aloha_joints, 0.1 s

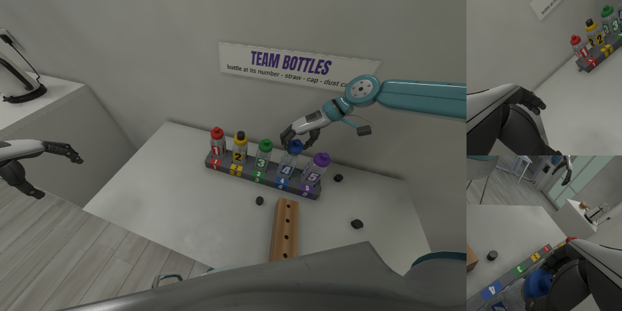R joints 109 69 -117 103 123 -50 -58, 440 -288 222, 1 0 -100, 25 97 0, 43, tips 15 16 124, 21 74 125, 4 75 125. L joints 114 96 -104 125 88 -58 5, 397 373 293, 0 0 -100, -90 43 0, 85, tips 15 3 124, 21 -97 125, 4 -97 125. Torso joints 352. Base. Camera 127 -13 621, 61 -11 -78, -18 -98 0
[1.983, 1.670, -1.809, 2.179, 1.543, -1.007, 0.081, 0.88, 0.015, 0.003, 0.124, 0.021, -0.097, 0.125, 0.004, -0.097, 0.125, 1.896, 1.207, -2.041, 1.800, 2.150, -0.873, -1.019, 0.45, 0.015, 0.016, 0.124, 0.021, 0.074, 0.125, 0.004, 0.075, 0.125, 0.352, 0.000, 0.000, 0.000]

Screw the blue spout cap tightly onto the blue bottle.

[1.982, 1.670, -1.809, 2.179, 1.543, -1.006, 0.081, 0.88, 0.015, 0.003, 0.125, 0.021, -0.097, 0.125, 0.004, -0.097, 0.125, 1.858, 1.200, -2.044, 1.788, 2.149, -0.843, -1.044, 0.30, 0.017, 0.042, 0.118, 0.020, 0.058, 0.121, 0.004, 0.066, 0.123, 0.352, 0.000, 0.000, 0.000]
